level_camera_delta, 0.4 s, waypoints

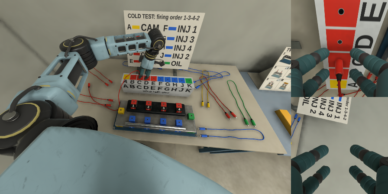R 453 153 227, -33 21 92, -16 -97 16, 30, tips 19 -23 131, 19 23 131, -19 23 131, -19 -23 131. L -15 440 438, -27 96 3, -6 1 -100, 29, tips 19 23 131, 19 -22 131, -19 -24 131, -19 24 131. Base. Head 25 58. Camera 1391, 0 85 53, 100 0 0

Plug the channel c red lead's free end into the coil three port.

R500500500500500500499t500500499i500500500m500500500r500500500 L517356497500500500501t500500500i500500500m500500500r500500500 B500500500
